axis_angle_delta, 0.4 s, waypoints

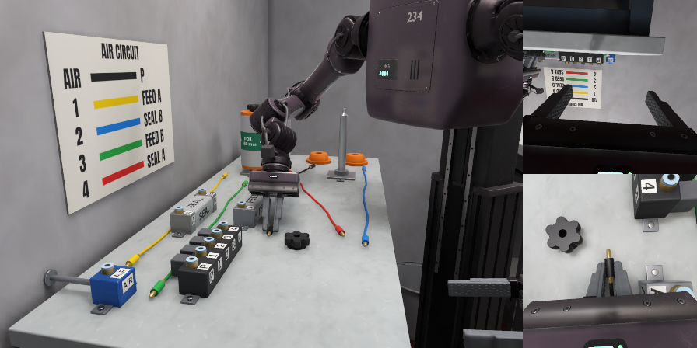R 361 -110 15, 29 44 -85, 83 -55 0, 12. L 298 343 61, 77 -62 -14, 63 78 4, 110. Base. Camera 700 656 356, -37 -89 -26, -92 38 -1

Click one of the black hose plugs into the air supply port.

right position: -0.1 0.0 1.3; rotation: 0.37 0.47 -0.80 5.1; gripper: 0.0
left position: 0.4 -0.1 0.3; rotation: 0.88 0.15 -0.45 2.9
base: 0.0 0.0 0.0
